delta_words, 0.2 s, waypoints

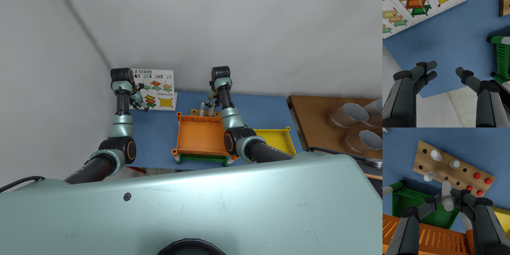R 133 648 480, 0 100 0, 95 0 32, 14, tips 0 -15 145, 12 16 146, -12 17 146. L -291 622 437, 0 100 0, 90 0 -44, 36, tips 0 27 145, 12 -26 146, -12 -26 147. Base. Camera 864, 0 89 45, 100 0 0

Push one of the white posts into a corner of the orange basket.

R right 0 close 14t500522489i500482493m500479491 L right 0 open 1t500500500i500500500m500500500 B500499498
